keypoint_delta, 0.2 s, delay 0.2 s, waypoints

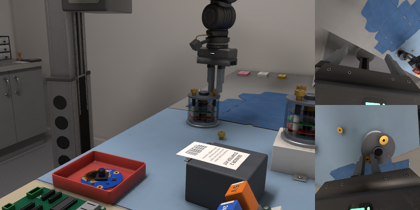R 176 193 918, 0 100 0, -74 0 68, 17. L 353 -119 1330, 0 100 0, -18 0 -98, 110. Base. Camera 1130, 0 26 97, 100 -1 0

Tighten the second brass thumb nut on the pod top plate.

R500504499508500494492500510 L503501499500499500500499500 B500500501
